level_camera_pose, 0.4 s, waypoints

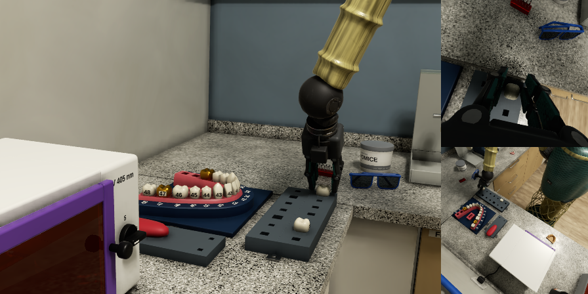R 246 316 1063, 19 86 46, 93 -1 -37, 38. Base. Camera 380, 1 23 97, 100 -2 0
R561579516519586546593499463038 B500500500

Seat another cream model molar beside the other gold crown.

R562581516519586547593500463038
